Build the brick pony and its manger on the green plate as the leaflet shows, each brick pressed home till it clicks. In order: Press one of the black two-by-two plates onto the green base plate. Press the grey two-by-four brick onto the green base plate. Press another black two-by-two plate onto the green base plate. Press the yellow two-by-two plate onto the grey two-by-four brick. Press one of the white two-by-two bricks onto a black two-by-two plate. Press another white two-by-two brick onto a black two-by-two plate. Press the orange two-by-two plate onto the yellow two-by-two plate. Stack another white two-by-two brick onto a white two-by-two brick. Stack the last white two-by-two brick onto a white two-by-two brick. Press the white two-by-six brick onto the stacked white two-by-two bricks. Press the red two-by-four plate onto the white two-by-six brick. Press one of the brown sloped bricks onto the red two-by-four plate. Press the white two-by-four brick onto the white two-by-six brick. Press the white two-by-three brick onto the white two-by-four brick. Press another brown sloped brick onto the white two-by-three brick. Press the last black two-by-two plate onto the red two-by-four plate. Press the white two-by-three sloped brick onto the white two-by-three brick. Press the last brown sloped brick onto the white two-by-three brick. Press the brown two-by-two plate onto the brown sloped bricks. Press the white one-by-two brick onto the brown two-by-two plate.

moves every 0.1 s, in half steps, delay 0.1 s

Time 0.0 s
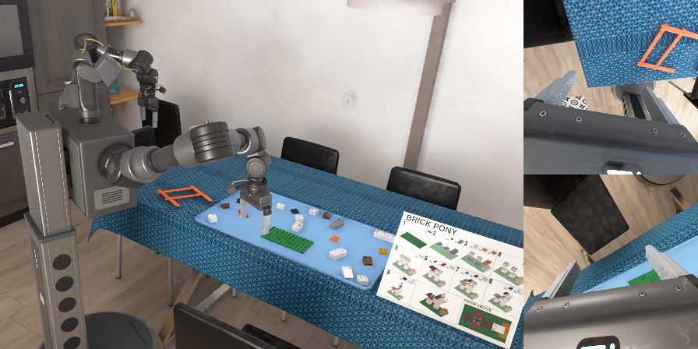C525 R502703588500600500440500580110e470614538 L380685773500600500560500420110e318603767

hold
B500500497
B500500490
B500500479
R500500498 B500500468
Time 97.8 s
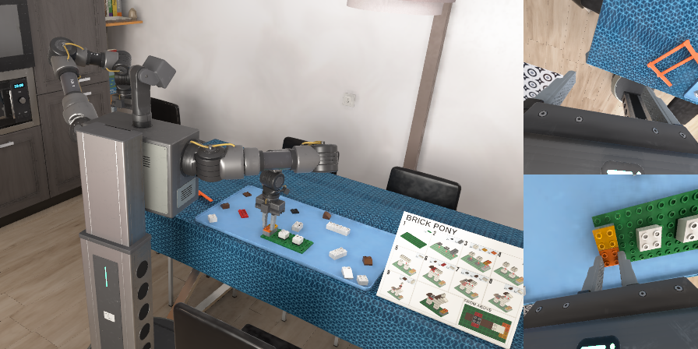C525 R519750663500600500583500445024e558656625 L356684764500600500591500458110e305603729

hold
hold
hold
hold
R498494500
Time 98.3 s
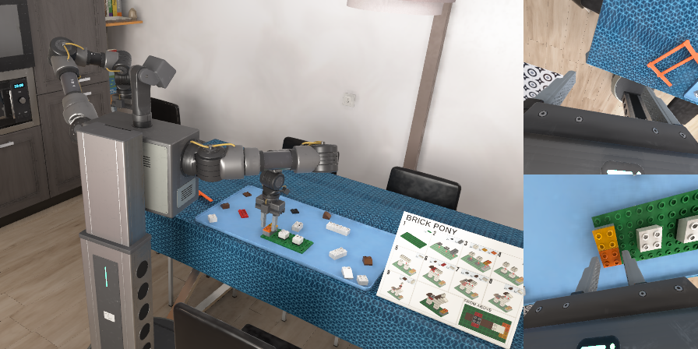C525 R519750663500600500583500445037e558656625 L356684764500600500591500458110e305602729

R496482500500502500500
R485472506500504500500
R470466513500510500500
R449472522500516500506
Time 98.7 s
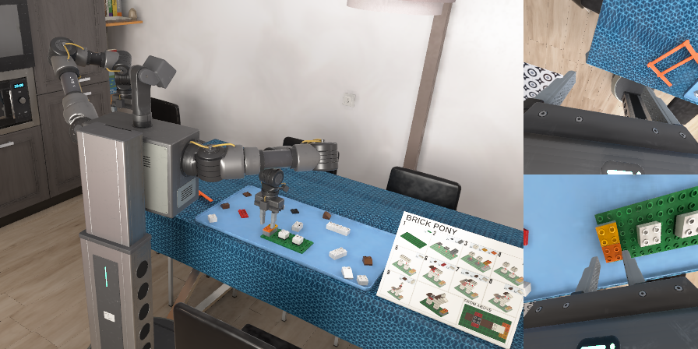C525 R517746664500600501582500443037e558654626 L356684764500600500591500458110e305602729

R428486532498522500500
R409498540498526502500e459486628
R396502546500530502500e441486644
R388506548500534500500
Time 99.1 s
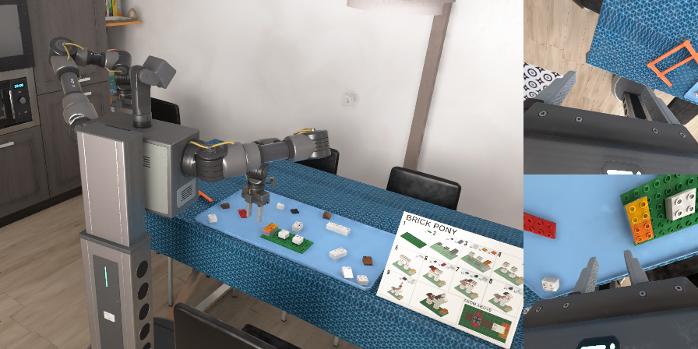C525 R501744670500600500572500431043e553650645 L356685764500600500591500458110e305603729

R381510551500536500500
R384516547500536500500
R390518548502534500500
R400518543502530500500e402510596
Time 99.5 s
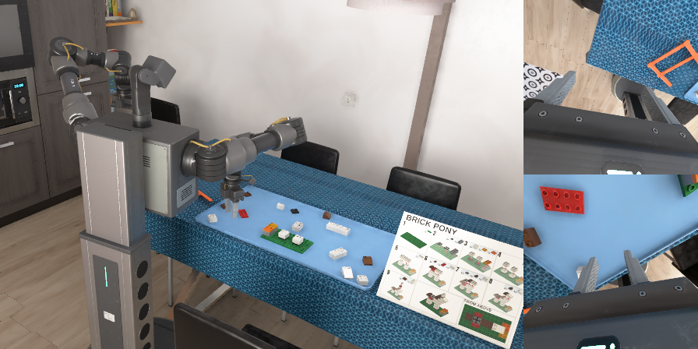C525 R478746680501600500553499415043e535651675 L356685764500600500591500458110e305602729

R415516537500526502500
R437512525500520502500
R460508516500512500500
R479504510502506500500
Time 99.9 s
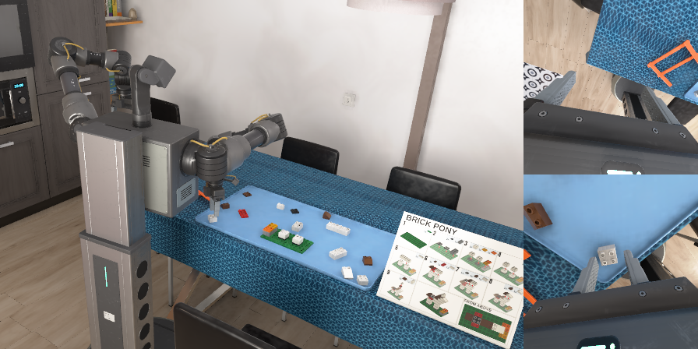C525 R462749687500600500538499408043e517653690 L356685764500600500591500458110e305602729

R492502503
hold
hold
hold
R502508500
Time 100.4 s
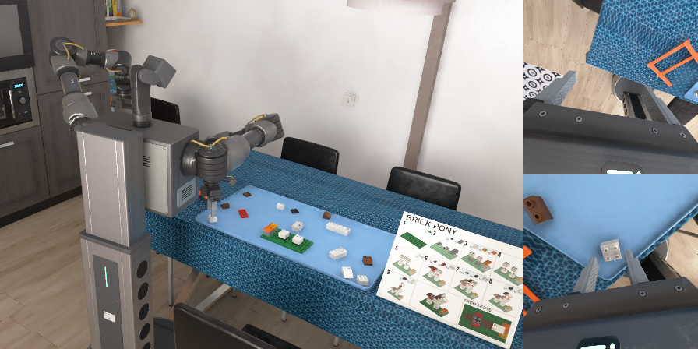C525 R460749687500600500537500407043e514654692 L356685764500600500591500458110e305602729

R504516500
R504524500
R504526500
R502524498
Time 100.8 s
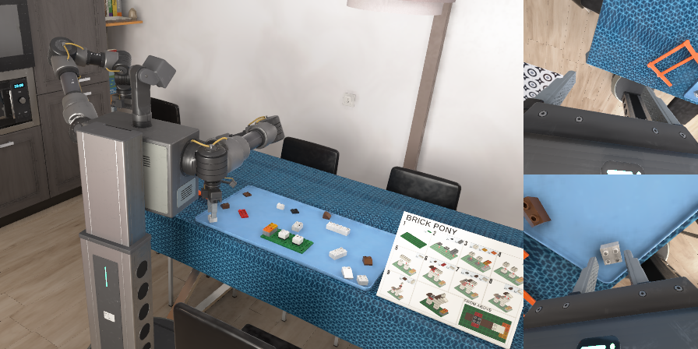C525 R460752687500600500537500407043e514657692 L356685764500600500591500458110e305602729

R502520500
R500512500
R500506500500500500476
hold
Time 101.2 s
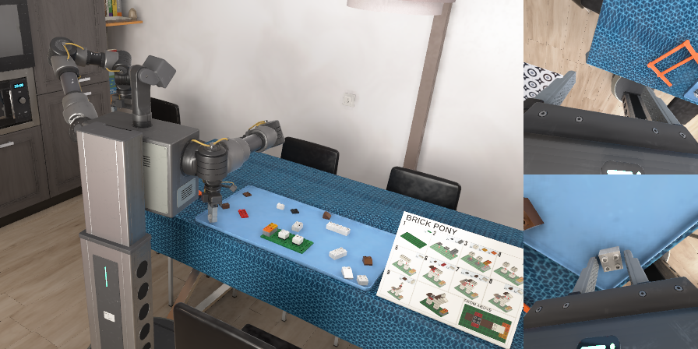C525 R461756687500600500537500407043e515661692 L356685764500600500591500458110e305602729

hold
hold
hold
R502494498500502500500
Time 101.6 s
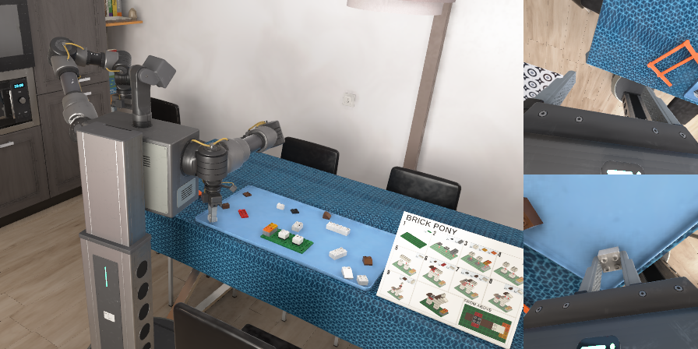C525 R461757687500600500537500407030e515661692 L356685764500600500591500458110e305602729

R508488497
R523476491500508500500
R542466481500516500500
R566454471500526500500
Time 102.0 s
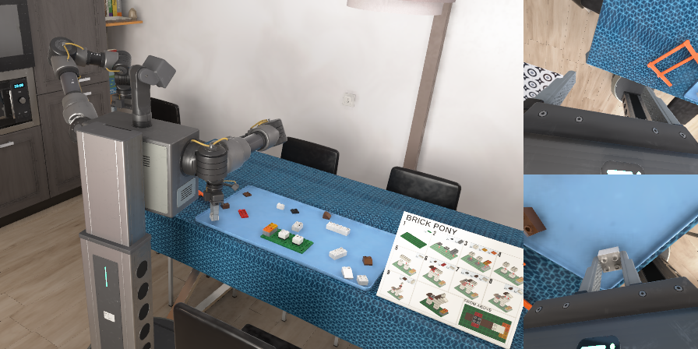C525 R464753686500600500533500406030e517659691 L356685764500600500591500458110e305602729

R587450464498532500500e583442425
R604452458498538500500
R612460450500542500500
R617472449500544500500
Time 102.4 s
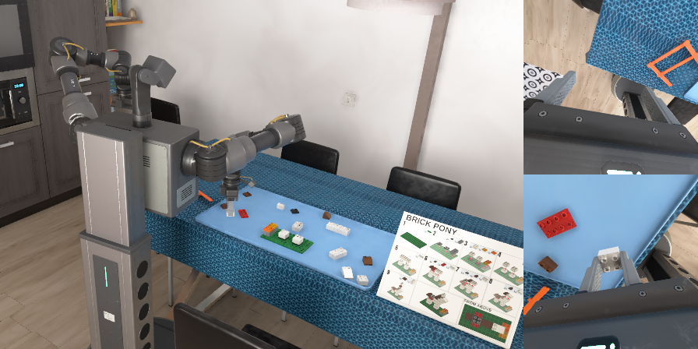C525 R482744679500600500510500400030e533648676 L356685764500600500591500458110e305602729

R621482449500546500500
R621492449498546500500
R619498449500544500500e555506339
R617500449500544498500
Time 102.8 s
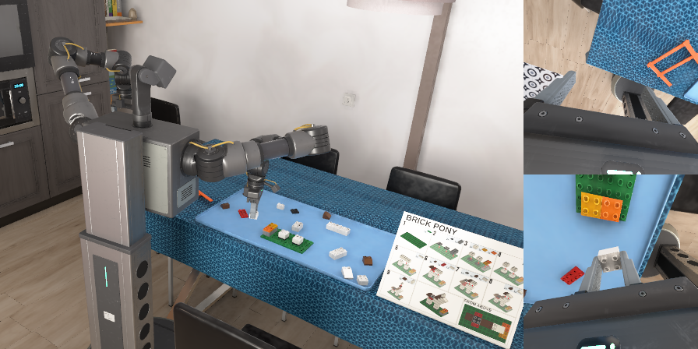C525 R506740669499600500478500403030e553646645 L356684764500600500591500458110e305602729

R612502452500542498500
R597514459498536498500
R578526467498530500500
R553530478500520498500
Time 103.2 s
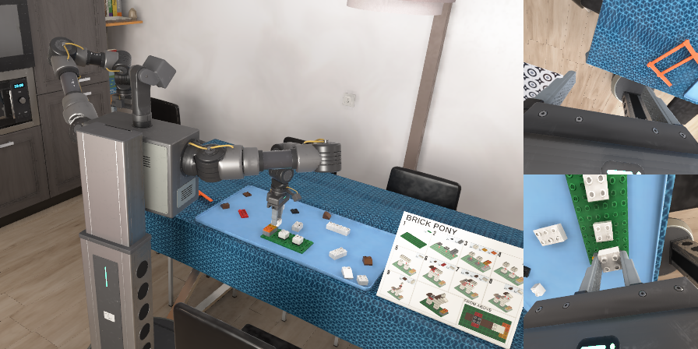C525 R528742660500600500452500412030e559650615 L356684764500600500591500458110e305602729

R534526488500512498500
R515514496500506498500
hold
R500500500
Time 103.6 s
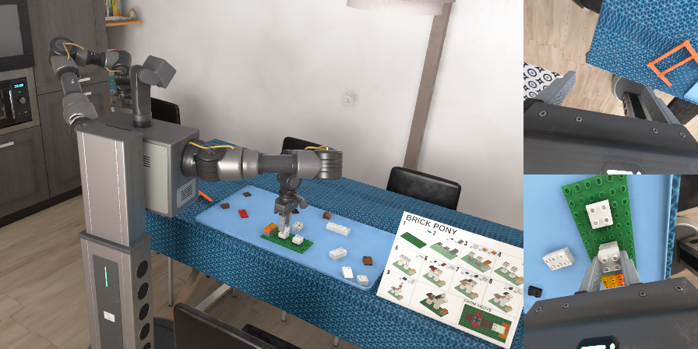C525 R534746658500600500445500417030e559654608 L356684764500600500591500458110e305602729

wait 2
R500500502
R500502502
R500504502
R500506500
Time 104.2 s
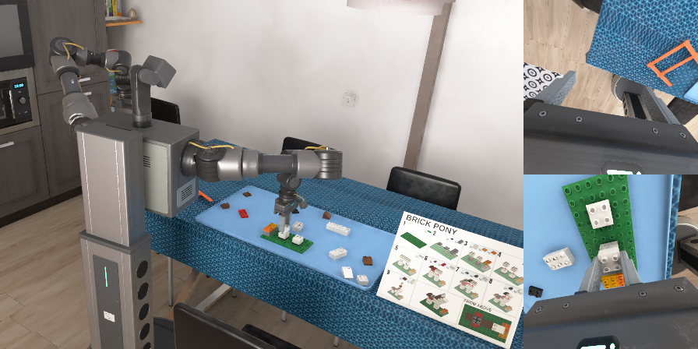C525 R534747658500600500445500417030e559654609 L356684764500600500591500458110e305602729

R500506500
R500508500
R500512500
R500518500
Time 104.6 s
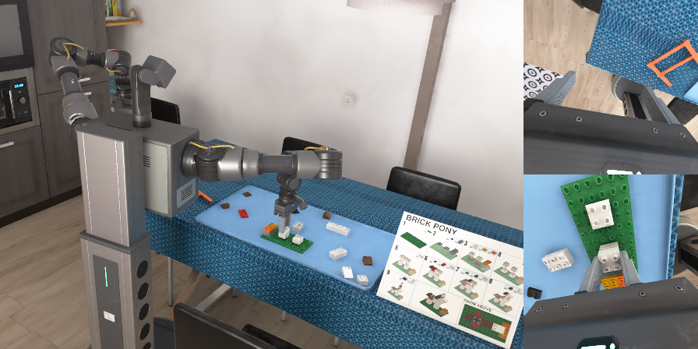C525 R534748658500600500445500417030e559655609 L356684764500600500591500458110e305602729

R500518500
hold
R500508500
R500504500
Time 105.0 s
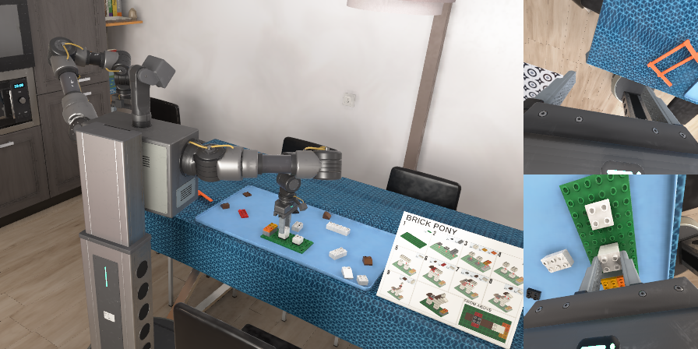C525 R534749658501600500445500417030e559655609 L356685764500600500591500458110e305602729

hold
hold
hold
L504510498500502500500
L508522499500504500500
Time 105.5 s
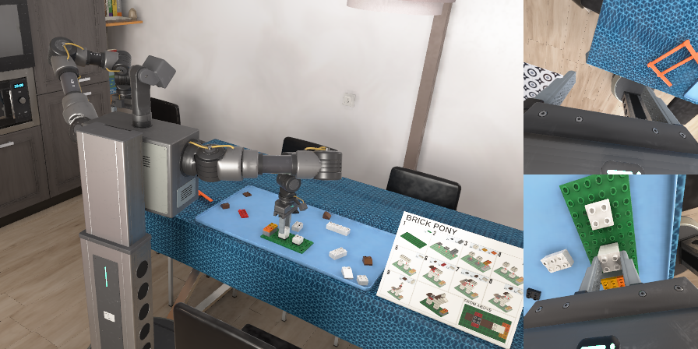C525 R534749658501600500445500417030e559655609 L356684764500600500591500458110e305602729

L513546495500506500500
L519564494500508500475
L525586493500512500500
L529594491500516500500
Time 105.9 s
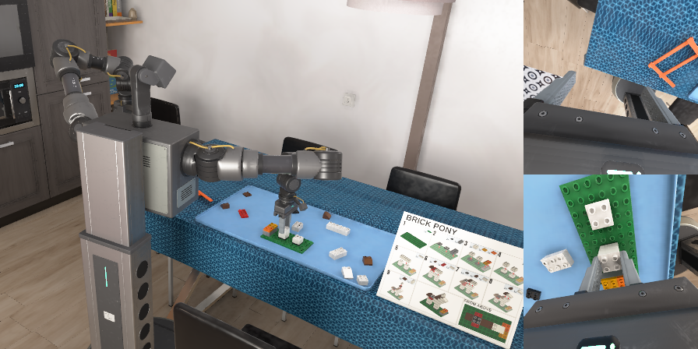C525 R534749658501600500445500417030e559655609 L358693763500600500589500455110e307606733

L527592491500514500500
L525578491500512498500
L517554494500508498500
L511534495
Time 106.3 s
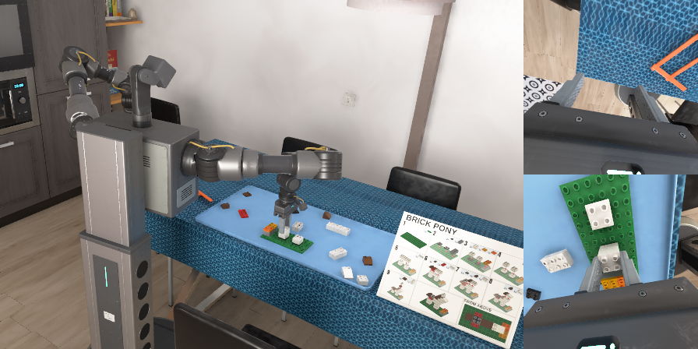C525 R534749658500600500445500417030e559655609 L364711762500600500584500446085e313613741

L504516498500502500500
hold
hold
hold
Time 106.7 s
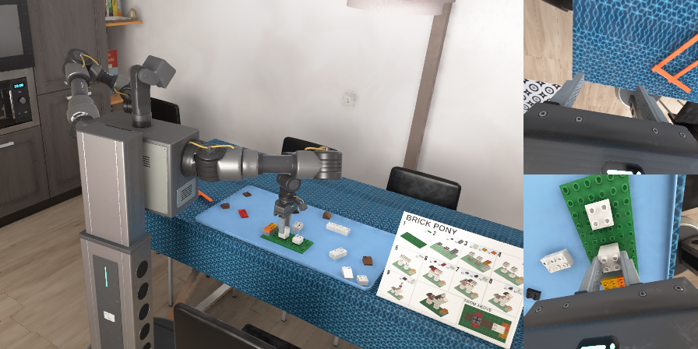C525 R534749658500600500445500417030e559655609 L365716761500600500583500444085e314615743

L502498500
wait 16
L500500500500502500500
hold
hold
hold
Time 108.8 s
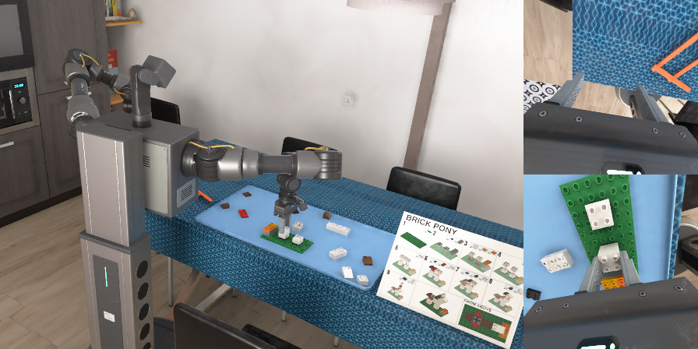C525 R534749658500600500445500417030e559655609 L365715761500600500583500444085e314615743

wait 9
L502502502
Le496510504
hold
L500500500
hold
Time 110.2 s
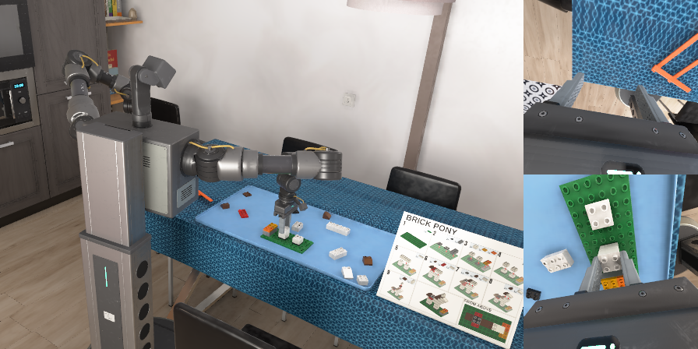C525 R534749658500600500445500417030e559655609 L365716761500600500583500444085e314617743

hold
hold
L500500500
hold
hold
L500500500500498500500
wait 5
L500498498
hold
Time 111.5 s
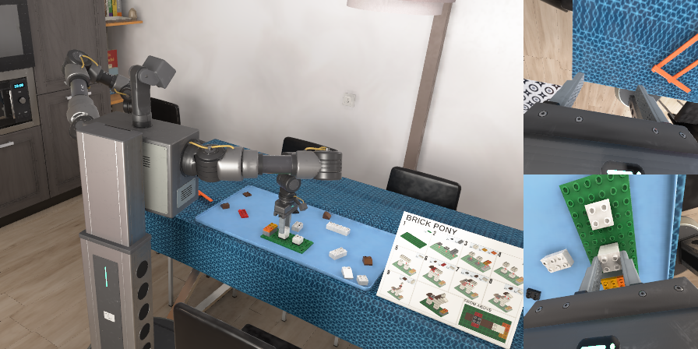C525 R534749658500600500445500417030e559655609 L365716761500600500583500444085e314616743

hold
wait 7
L502502500
hold
hold
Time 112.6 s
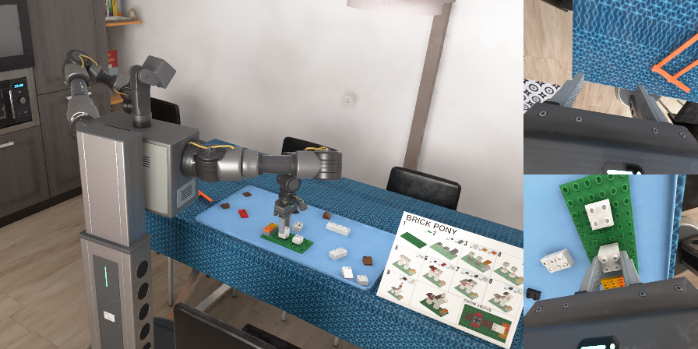C525 R534749658500600500445500417030e559655609 L365715761500600500583500444085e314616743

hold
hold
hold
L500500502
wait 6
L500498498
hold
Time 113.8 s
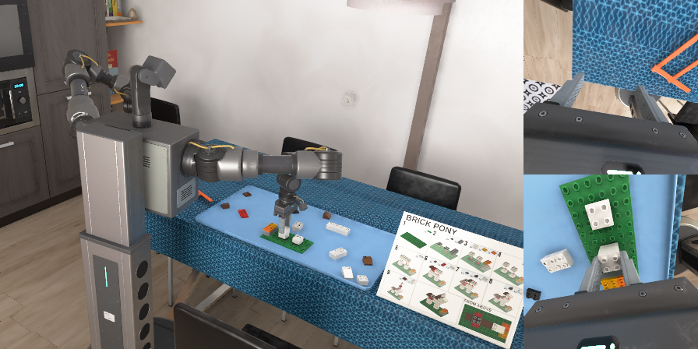C525 R534749658500600500445500417030e559655609 L365716761500600500583500444085e314616743

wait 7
L500500502
hold
hold
hold
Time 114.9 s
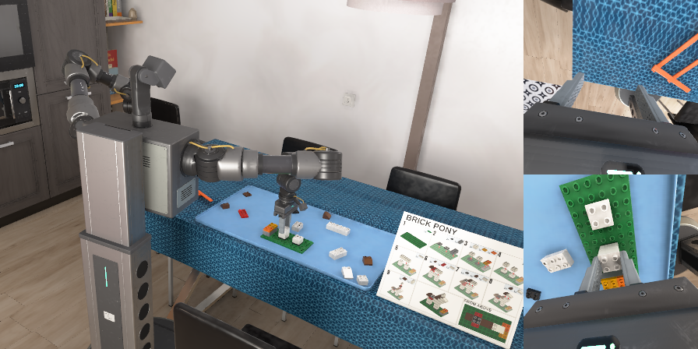C525 R534749658500600500445500417030e559655609 L365715761500600500583500444085e314616743

L502502500
hold
L502500500
hold
hold
hold
L500500500
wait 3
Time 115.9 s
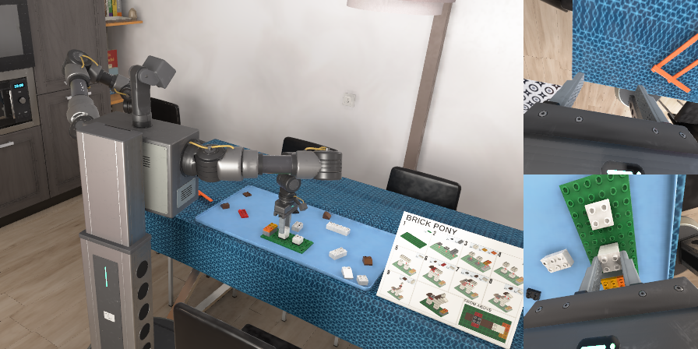C525 R534749658500600500445500417030e559655609 L365715761500600500583500444085e314616743

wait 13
L500500498
hold
L500500500
hold
hold
hold
hold
hold
hold
L500500500500502500500
hold
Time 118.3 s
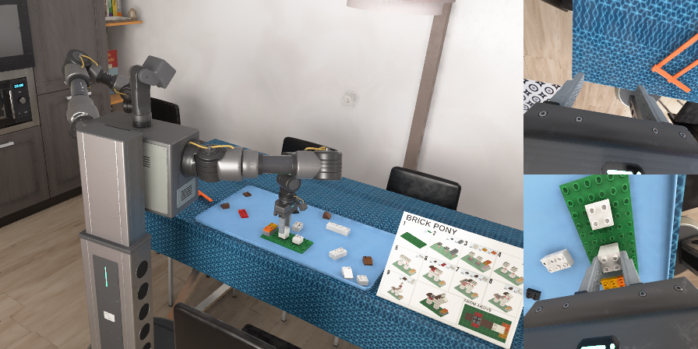C525 R534749658500600500445500417030e559655609 L365716761500600500583500444085e314616743

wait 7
L502498500
hold
hold
hold
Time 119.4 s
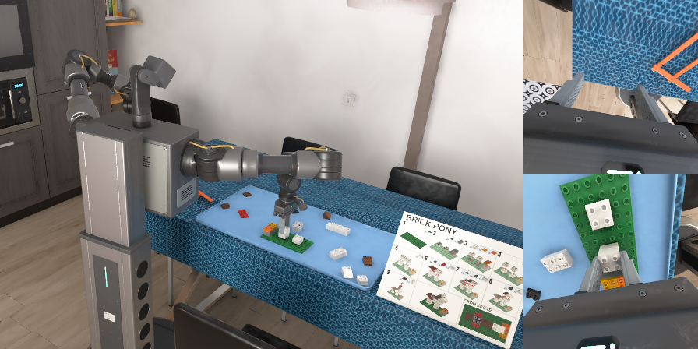C525 R534749658500600500445500417030e559655609 L365715761500600500583500444085e314616743

hold
L500502502
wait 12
L502500498
hold
hold
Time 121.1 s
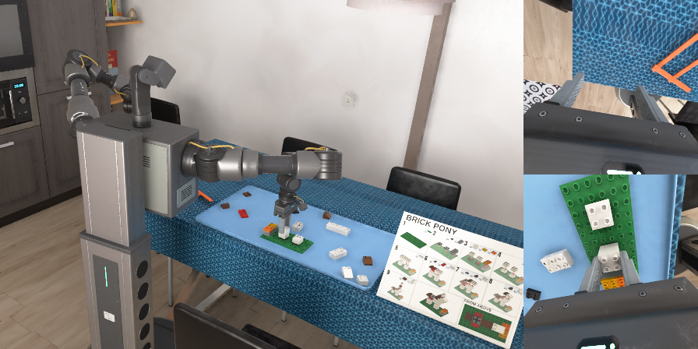C525 R534749658500600500445500417030e559655609 L365716761500600500583500444085e314616743

hold
L500500500500498500500
hold
hold
hold
